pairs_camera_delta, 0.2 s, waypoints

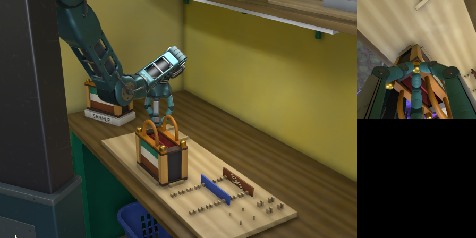R -69 5 1627, 1 92 39, 81 22 -55, 13, tips 0 -15 152, 13 7 152, -13 8 153. Base. Camera 813, -1 -92 -39

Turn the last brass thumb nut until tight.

position x=-1 y=+4 z=+1 rotation rx=+0.1 ry=+27.1 rz=+11.0 grip=-1 thumb thumb_x=+0 thumb_y=+0 thumb_z=+0 index index_x=+0 index_y=+0 index_z=+0 middle middle_x=+0 middle_y=+0 middle_z=+0 | base forward=+0 left=+0 turn_left=+0.0
